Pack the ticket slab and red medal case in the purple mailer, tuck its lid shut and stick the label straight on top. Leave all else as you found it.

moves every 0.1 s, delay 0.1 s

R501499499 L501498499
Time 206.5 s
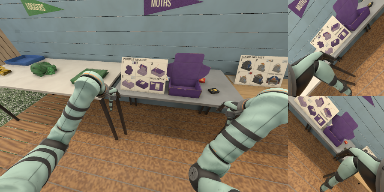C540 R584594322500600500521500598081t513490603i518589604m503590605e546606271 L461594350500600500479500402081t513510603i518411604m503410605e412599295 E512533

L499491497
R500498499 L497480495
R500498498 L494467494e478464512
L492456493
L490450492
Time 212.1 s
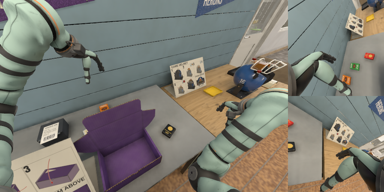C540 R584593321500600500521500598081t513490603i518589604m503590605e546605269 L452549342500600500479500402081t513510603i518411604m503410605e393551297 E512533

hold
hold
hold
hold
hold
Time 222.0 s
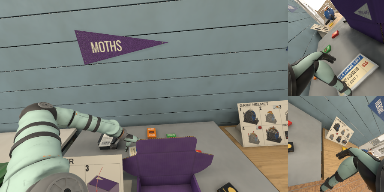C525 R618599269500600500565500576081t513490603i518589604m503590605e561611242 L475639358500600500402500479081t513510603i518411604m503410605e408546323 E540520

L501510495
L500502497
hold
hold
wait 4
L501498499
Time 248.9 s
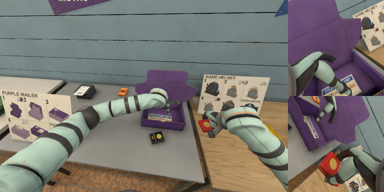C542 R575610319520598502494499600053t512507604i518572605m503573605e613600247 L535617354537593497492500400081t513510603i518411604m503410605e445581310 E509535

hold
hold
hold
hold
hold
hold
hold
Rt502520498i500486499
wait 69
R497498500 L497497499
R490499505500501500500 L490489499500499496500
R481500512500503500500 L482478500500499492500
R471501519500503500500 L473468500500499489500
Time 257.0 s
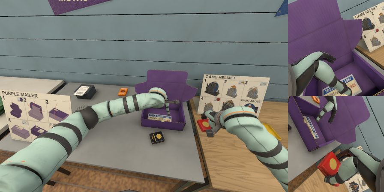C542 R573610320520598501495500600053t513507604i518572605m503572605e612600249 L533615354539592497492500400081t513510603i518411604m503410605e442581310 E509535

R465502524500504500500 L466462500500498487500e458492497
R462502527500504500500 L464458499500498485500
R461501527500504500500 L464457499500499485500
R461502526501505500500 L465457499500499485500
R461502526501505500500 L465458500499498485500
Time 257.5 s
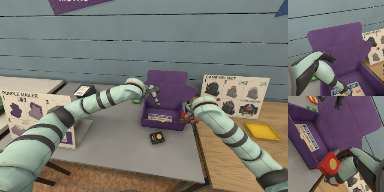C542 R556613334520598499503501600053t513507605i518572605m503572605e596601266 L517595355561579499496502400081t513510603i518411604m503410605e420578308 E509535

R461502527501504500500 L464459501499498485500
R462502527501504500500 L465461503500499484500
R463502526501504500500 L467469509500498482500
R465502524501504501500 L470479516500498481500
R472501520501503501500 L476495524500498481500
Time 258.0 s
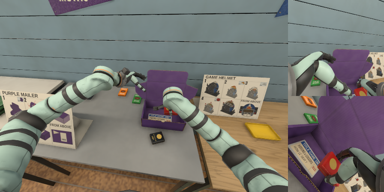C542 R535615349521598497512501599053t513507605i518572605m503572605e575597281 L498574357582557501500502400081t513510603i518411604m503410605e401574299 E509535

R480500514501502500500 L482510532500498482500
R490500507 L488522537500498482500
R499499501501500501500 L492530539500497483500
L496537534500497486500
L500540526500498490500
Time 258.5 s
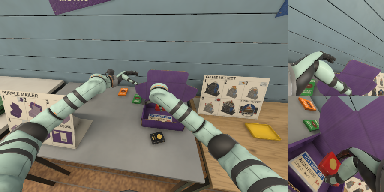C542 R525616356521598496515500599053t513507605i518572605m503572605e566592285 L489579375596527504504501400081t513510603i518411604m503410605e402585295 E509535

L504542516500498495500
L508542507
L509536503
L507527501
L505515500
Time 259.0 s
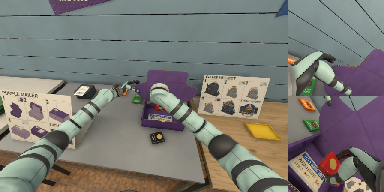C542 R525616356521598497515500599053t513507605i518572605m503572605e566592285 L491601384598517506506500400081t513510603i518411604m503410605e415599293 E509535

L502504499
hold
L501498498
hold
hold
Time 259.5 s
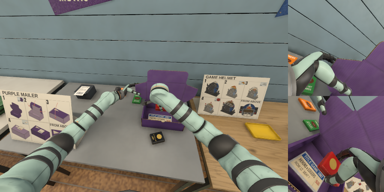C542 R525616356521598497515500599053t513507605i518572605m503572605e566592285 L491606385598517506506500400081t513510603i518411604m503410605e418601293 E509535

L502497498
L503497498
hold
hold
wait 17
R501509499
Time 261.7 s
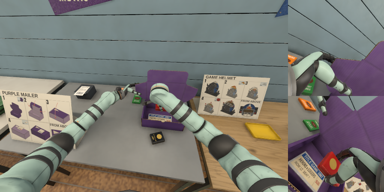C542 R525616356521598497515500599053t513507605i518572605m503572605e566592285 L492605385598518506506500400081t513510603i518411604m503410605e418601293 E509535

R502521500
R502530500
R502535500e504506496
R501535499e503505497
R502529500
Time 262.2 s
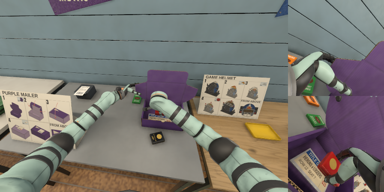C542 R526629357521598496515500599053t513507605i518572605m503572605e567595283 L492605385598518506506500400081t513510603i518411604m503410605e417601293 E509535

R501521499
R501513498
R501509498t500521497i498487499m501493499
R500508499500499500500t500516498i499490499m501495499
R500504499t500505500i500497500m500498500
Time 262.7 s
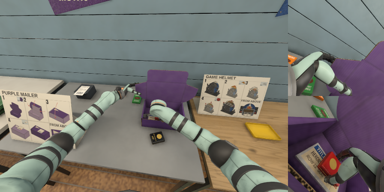C542 R526641357521598497515500599053t513507604i518572605m504572605e567597282 L492605384598518506506500400081t513510603i518411604m503410605e417601293 E509535

Rt500499500i501500500m499500500
Rt500499500i501501500m500501500
Rt500499500i500502500m500502500
Rt500498500i500503500m500503500
Rt500494500i500506500m500506500
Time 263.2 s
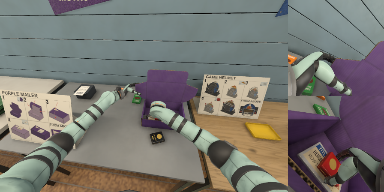C542 R526643357521598497514500599057t513504604i518573605m503574605e567597282 L492605384598518506506500400081t513510603i518411604m503410605e417601293 E509535

R501498499t500493500i500507500m500507500
Rt500495500m500505500
hold
hold
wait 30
R501487499
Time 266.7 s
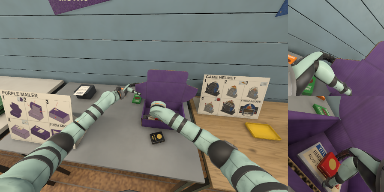C542 R526642357521598497514500599072t513497604i518581605m503581605e567597282 L492605384598518506506500400081t513510603i518411604m503410605e417601293 E509535

R500475498501500501500
R500467497
R501461497t500498500i500503500m500503500
R502455496501500500500t500492499i500508499m500508500e503489507
R503450496503500501500t500493499e505488507
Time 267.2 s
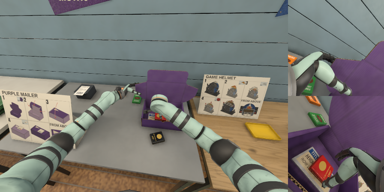C542 R526629356520598498514499599073t513496604i518582605m503582605e568596283 L492605384598517506506500400081t513510603i518411604m503410605e417601293 E509535

R505448496506500503500e508491504
R508449495509499504500
R510449495511499504500
R510449496511499504500
R509449496511499504500e511489504
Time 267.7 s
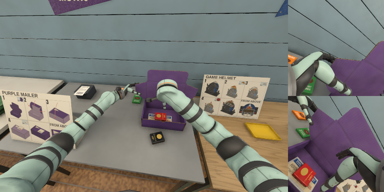C542 R529601355514598512513486598081t513489603i518589604m503589605e573592284 L492605385598517506506500400081t513510603i518411604m503410605e417601293 E509535

R509449497511499504500e511486505
R510450502511500504500e509483507
R510453509510500504500
R509461522506499503500
R508472533503499501500
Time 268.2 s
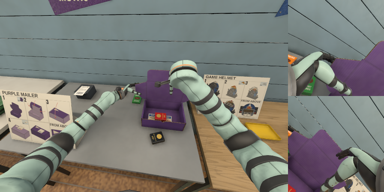C542 R534574357506595532514468594081t513489603i518589604m503589605e578584288 L492605385598518506506500400081t513510603i518411604m503410605e417601293 E509535

R507493534502500500500
R505513530
R504521522
R503519513
R502512506
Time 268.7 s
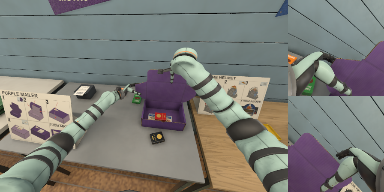C542 R537573374505594534514466593081t513489603i518589604m503589605e578576291 L492605384598518506506500400081t513510603i518411604m503410605e417601293 E509535

hold
hold
hold
hold
hold
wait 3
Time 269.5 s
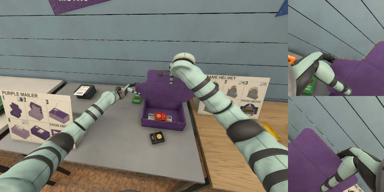C542 R537577376505594535514465593081t513489603i518589604m503589605e578577290 L492605384598518506506500400081t513510603i518411604m503410605e417601293 E509535

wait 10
R500508499
R500516499
R499517497501500500500
R499515494502500500500
R499510489504500500500e508511493
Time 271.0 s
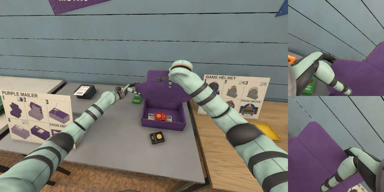C542 R537583375505593535514464592081t513489603i518589604m503589605e578580289 L492605384598518506506500400081t513510603i518411604m503410605e417601293 E509535

R499506485506500500500e510511492
R499504484507500499500
R499506485508500499500
R500508487511500498500
R500511490515500497500i499500500
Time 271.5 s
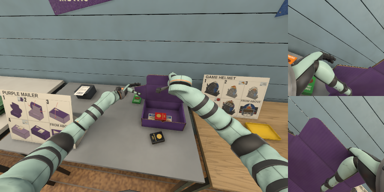C542 R536586369506587548513452587081t513489603i518589604m503589605e583587285 L492605385598517506506500400081t513510603i518411604m503410605e417601293 E509535

R500514493517500498500
R501516496518500498500
R502519500518500497500e508512487
R502519502518500497500e506510489
R502515503519500497500e503510491
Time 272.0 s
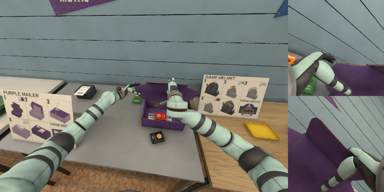C542 R535592367510566574510425566081t513489603i517589604m503589605e588596277 L492605385598517506506500400081t513510603i518411604m503410605e418601294 E509535

R502511503519500497500i501500500e499509493
R502509504519500497500e496507496
R502509505519500498500e494506498
R502510506519500498500e490506500
R502510507519500497500e487505502
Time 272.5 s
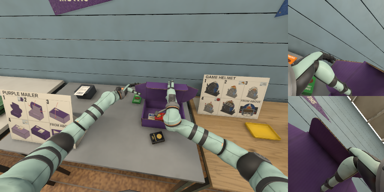C542 R536596369513536592506407536081t513489603i518589604m503589605e588600273 L492605385598518506506500400081t513510603i518411604m503410605e418601293 E509535

R502509507517500497500
R501505505512500498500
R501489500503500500500
R501473496495500501500
R500468492491500501500
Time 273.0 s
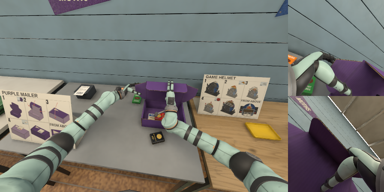C542 R536595371514519597503402519081t513489603i518589604m503589605e583602273 L492605385598518506506500400081t513510603i518411604m503410605e417601293 E509535

R500470488491499501500i500501500e513491501
R502475483491499502500e514493499
R506480478490499504500e514498494
R515490469489498507500e520504483
R524498463488497510500e527507473
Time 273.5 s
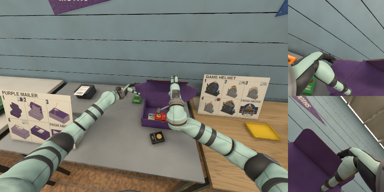C542 R538583362511538592508408538081t513489603i518589604m503589605e591599272 L492605385598517506506500400081t513510603i518411604m503410605e417601293 E509535

R530503467489496513500e530505470
R532506475490495514500e531499470
R533508485491495514500e532492472
R535508493492494515500
R535508497493494516500
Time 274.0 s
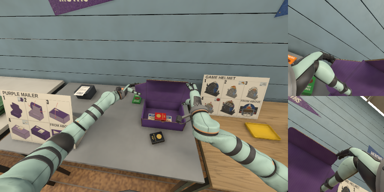C542 R553587348490556582525421557081t513489603i518590604m503589605e608599256 L492605385598518506506500400081t513510603i518411604m503410605e417601293 E509535

R535508497493494515500
R534508497493494515500e526478476
R533508498493493516500
R531508499493493516500
R528507501493494515500
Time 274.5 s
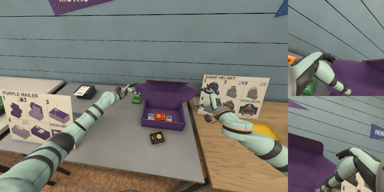C542 R571593347462559571538440571081t513489603i518590604m503589605e623589242 L492605385598518506506500400081t513510603i518411604m503410605e417601293 E509535

R523507503494494515500
R519507505494493516500
R516506508494493516500
R513505510494494516500
R509506511494494516500
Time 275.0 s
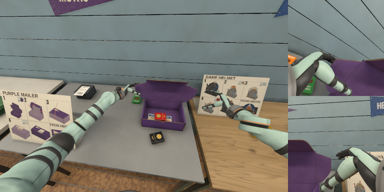C542 R582597350436551557543462582081t513489603i518590604m503589605e628580237 L492605385598518506506500400081t513510603i518411604m503410605e417601293 E509535

R507506512495494516500
R507506512495494516500
R508506512494494515500
R508505512494494515500
R506505513495494516500
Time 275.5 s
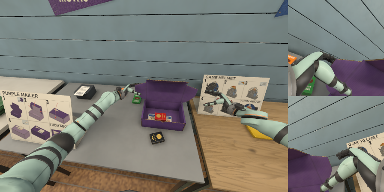C542 R586601357417534544541484590081t513489603i518590604m503589605e628572246 L492605385598518506506500400081t513510603i518411604m503410605e417601293 E509535

R499506516495494515500
R491507518495495513500
R478506520497497507500
R468504521499499502500
R468502517
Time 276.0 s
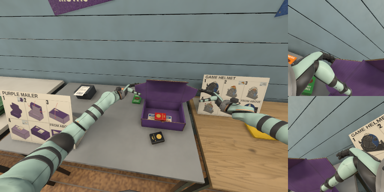C542 R581605367407517534534500594081t513489603i518590604m503589605e621571261 L492605385598518506506500400081t513510603i518411604m503410605e417601293 E509535

R474501512
R485499507
hold
hold
hold
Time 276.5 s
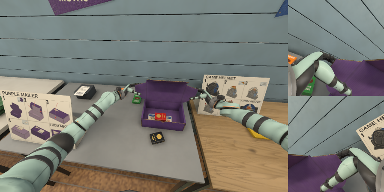C542 R572606372407517534534500594081t513489603i518590604m503589605e615574267 L492605385598518506506500400081t513510603i518411604m503410605e417601293 E509535

R500499498
hold
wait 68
Le495493505
Le489485509
Le489482509
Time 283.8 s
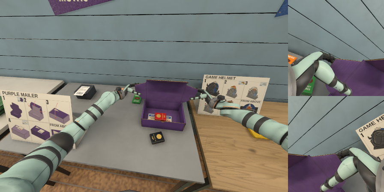C542 R572606372408517534534500594081t513489603i518590604m503589605e615575267 L492605385598518506506500400081t513510603i518411604m503410605e416600293 E509535

Le492483508
R498498499 L500498499e496487507
R493499501500499500500 L506499498500501500500e503494506
R487499504 L514499498
R484499506500498500500 L517499499500502500500
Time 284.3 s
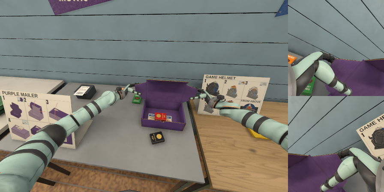C542 R571606372407517533534500594081t513489603i518590604m503589605e615575268 L493605385598517505505500400081t513510603i518411604m503410605e412592297 E509535

R484499505 L516499498
R488498498500499499500 L510499493500501500500
R492498490 L504498488
R494498485500501500500 L501497485500499500500
R493497484500503500500 L503497483500498500500
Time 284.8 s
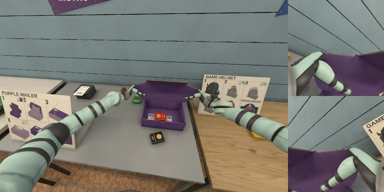C542 R564606372407518531532500595081t513489603i518590604m503589605e613575269 L500606382598517503503500400081t513510603i518411604m503410605e414592298 E509535

R490498485500505500500 L506497483500495500500
R487499487501508501500 L508498483500492500500
R483499489501512500500 L512498484500488500500e500471514
R482498492500516500500e475557479 L513498488500484500500e509478514
R485499496500519500500e462560482 L513500492500481501500
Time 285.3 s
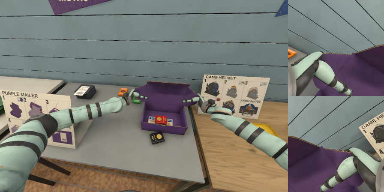C542 R559606366412518543544500590081t513489603i518590604m503589605e614589258 L502605374597516517517500401081t513510603i518411604m503411605e407580302 E509535

R488499499501520500500e452556487 L513500495500481501500
R490500501501520501500e446547491 L513499497500481501500e524508508
R490499503500521501500 L512498500500480501500
R491499504500521500500 L511499501500480500500
R491500504501520500500e443521502 L511499501500481500500
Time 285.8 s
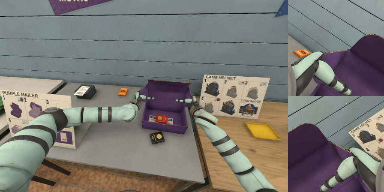C542 R554606367432518572573500569081t513489603i518590604m503589605e590615252 L507606374585517550551500414081t513510603i518411604m503411605e417579307 E509535

R491500505501519500500i500498501e452511506 L511498503500481500500
R491499506500518501500t501500500e454505508 L510498504500482500500
R492498506500516501500e459502508 L509498503500485500500
R493499504501512500500e467499507 L507498503500488500500
R495498502501507500500i499498501e480499504 L504498501500493500500
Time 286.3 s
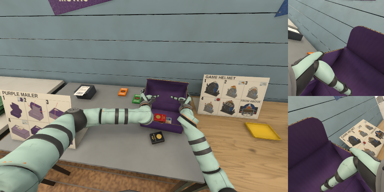C542 R551606370460518590591500541081t513490603i518590604m503589605e566622254 L511606376565517574576500435081t513510603i518411604m503411605e433583309 E509535

hold
R497499500
hold
Rt499500500
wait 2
Li500502500
Ri500498501
hold
Li500503501
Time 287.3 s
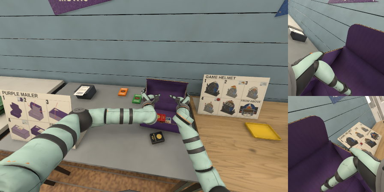C542 R551606371465517592594500535081t513489603i518590604m503589605e561621254 L512606376560517578579499439081t513511603i518411603m503411605e437583309 E509535

Li500505502
Li500507502
Li500509502
Li500510502
L501498499i500510503
Li499511503
Li499512503
Ri500497501
Rt501500500
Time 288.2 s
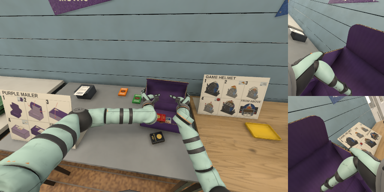C542 R551606371465517592594500535081t513489603i518590604m503589605e561622254 L512606377560517578580499439081t513511603i517415605m503411605e437583309 E509535

Li500511502
hold
hold
Ri501496502
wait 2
Rt499500499
Ri500497501
Rt499501500
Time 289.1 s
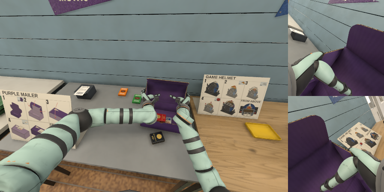C542 R551606371465517592594500535081t513490603i518589604m503589605e561622254 L512606377560517578580499440081t513511603i518416605m503411605e437583309 E509535

Rt501501501
Rt501503501
Ri499496501
hold
hold
hold
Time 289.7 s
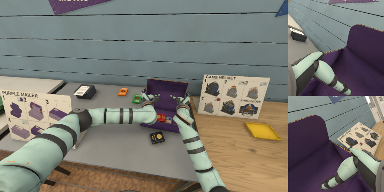C542 R551606371465517592594500535081t513493604i518588604m503589605e561622254 L512606377560517578580499439081t513511603i518417606m503411605e437583309 E509535

hold
Rt500500499i500498500
Ri500497501
Rt500500499i500496501
Rt500499500i500494502
Ri500493502
Rt500501501i500492502
Ri500491502
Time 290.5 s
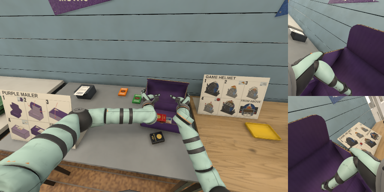C542 R551606371466517592594500535081t513492603i517587604m503589605e561622254 L512606377560517578580499439081t513511603i518417606m503411605e437583309 E509535

Rt500503501i500490503
Rt500502500i500489503
hold
Ri500490502
hold
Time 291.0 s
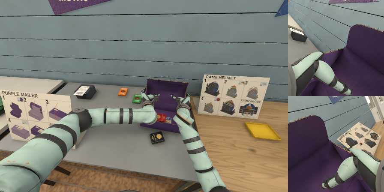C542 R551606371466517592594500535078t513495604i518583606m503589605e561622254 L512606377560517579580499440081t513511603i518417606m503411605e437583309 E509535

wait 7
Ri500492501
hold
Ri500492502
hold
hold
hold
Ri499491501
hold
hold
hold
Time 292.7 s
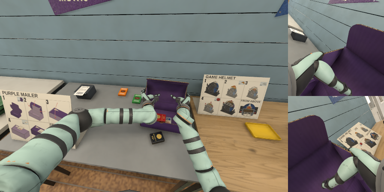C542 R551606371466517592594500535077t513495604i517581606m503589605e561622254 L512606377560517579580499440081t513511603i518416606m503411605e437583309 E509535

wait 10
Ri500493502
hold
hold
hold
hold
Ri500491501
hold
Ri500493501
Ri500494501
hold
Ri500493502
hold
Ri500491502
Ri500491502
Ri500491501
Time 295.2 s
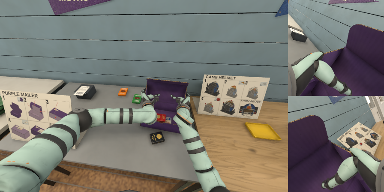C542 R551606371466517592594500535078t513495604i518582606m503589605e561622254 L512606377560517579580499440081t513511603i518416606m503411605e437583309 E509535

hold
hold
Ri499492502
Ri499492502
hold
Rt500499500i500491501
Ri500492501
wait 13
Rt500500499
hold
hold
hold
